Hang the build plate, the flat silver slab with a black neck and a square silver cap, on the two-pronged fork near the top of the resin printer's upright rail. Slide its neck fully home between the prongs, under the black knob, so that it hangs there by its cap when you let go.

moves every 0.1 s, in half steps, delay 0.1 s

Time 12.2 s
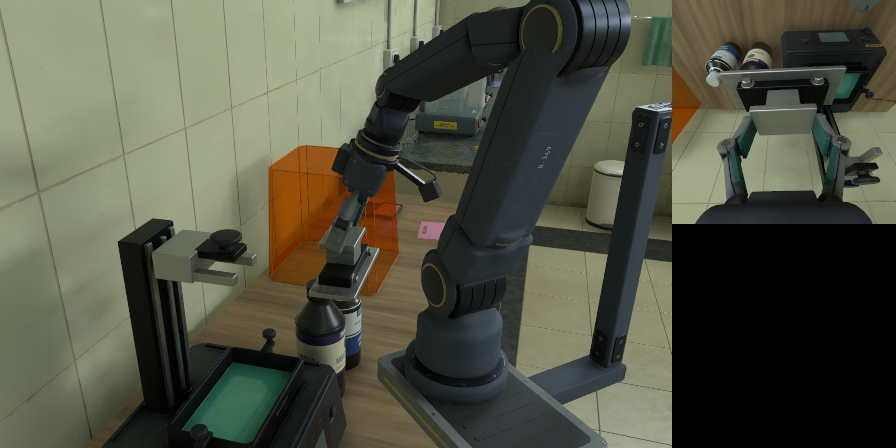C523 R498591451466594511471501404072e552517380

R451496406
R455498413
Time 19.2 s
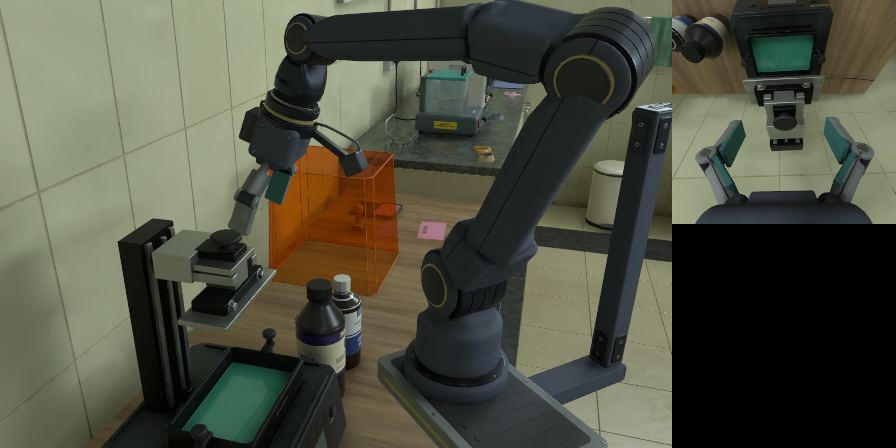C523 R474572428466593510470499405096e551519375

hold
hold
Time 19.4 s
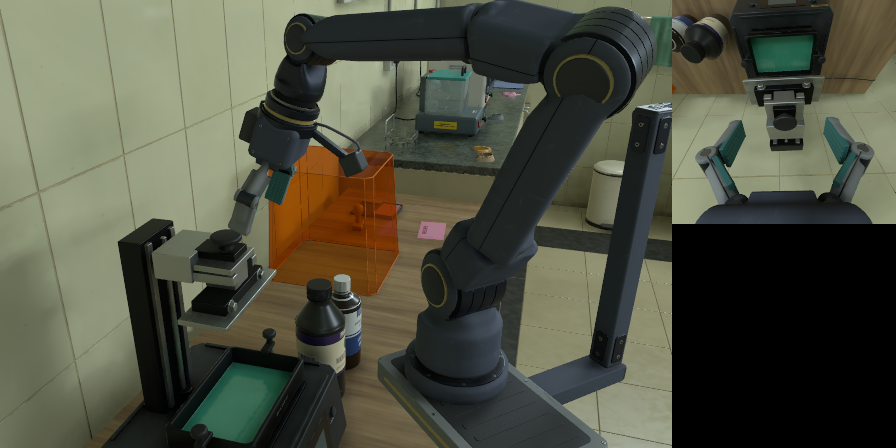C523 R474572428466593510470499405096e551519375

hold
hold
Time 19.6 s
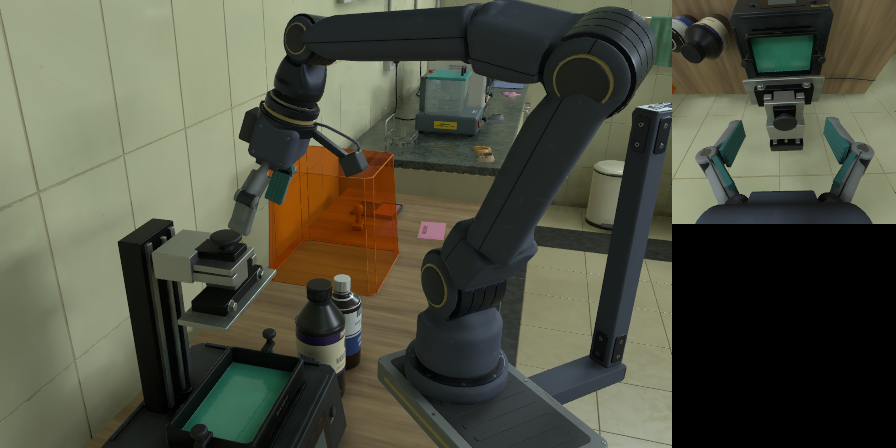C523 R474572428466593510470499405096e551519375

hold
hold
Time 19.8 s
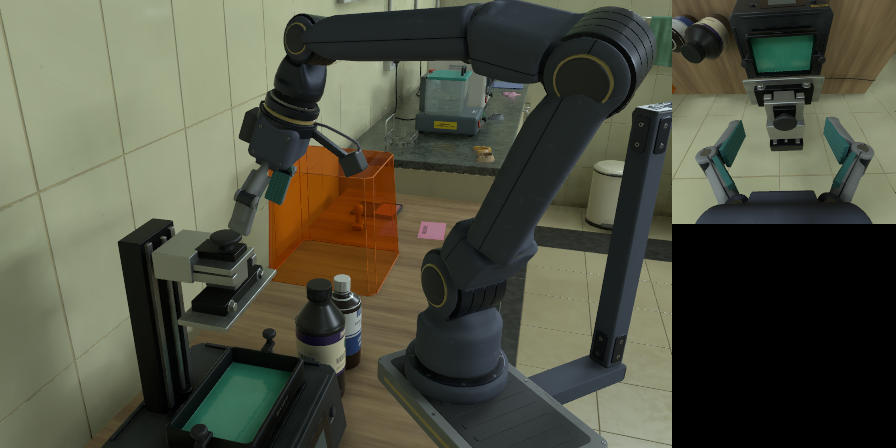C523 R474572428466593510470499405096e551519375

done
